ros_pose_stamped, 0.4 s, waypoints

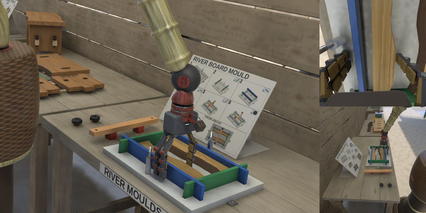R 391 -530 882, 0 0 -100, 100 -6 0, 103. Base. Camera -473 -1311 1464, 67 67 -32, 73 -67 10
pose: {position: {x: 0.3906, y: -0.5302, z: 0.8819}, orientation: {x: 0.727, y: 0.687, z: 0.000, w: 0.003}}
gripper: {position: 0.1032}
base: {forward: 0.0000, left: 0.0000, turn_left: 0.000}

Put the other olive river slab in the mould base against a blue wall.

pose: {position: {x: 0.3652, y: -0.5270, z: 0.8806}, orientation: {x: 0.727, y: 0.686, z: -0.002, w: 0.001}}
gripper: {position: 0.1028}
base: {forward: 0.0000, left: 0.0001, turn_left: 0.000}
